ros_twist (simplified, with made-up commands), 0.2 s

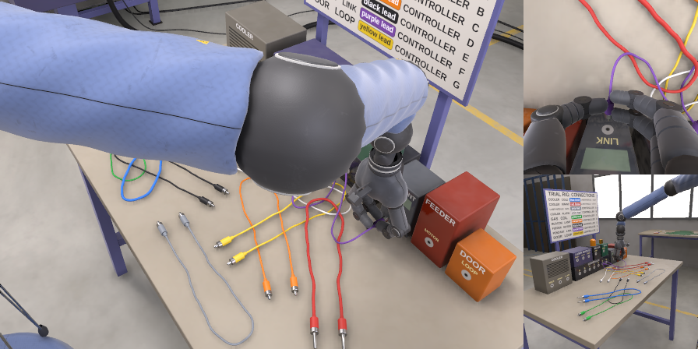R 768 -646 46, 9 -2 -100, 22 97 0, 3, tips 0 -16 159, 15 8 161, -15 12 161. Base. Camera 93 -925 874, 53 47 -70, 66 -75 0

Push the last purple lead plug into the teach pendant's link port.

twist: {linear: {x: 0.020, y: -0.005, z: 0.000}, angular: {x: 0.00, y: 0.00, z: 0.00}}
gripper: {position: 0.000}
thumb: {thumb_x: 0.000, thumb_y: 0.000, thumb_z: 0.000}
index: {index_x: 0.000, index_y: 0.000, index_z: 0.000}
middle: {middle_x: 0.000, middle_y: 0.000, middle_z: 0.000}
cmd_vel: {linear: {x: 0.000, y: 0.000}, angular: {z: 0.00}}
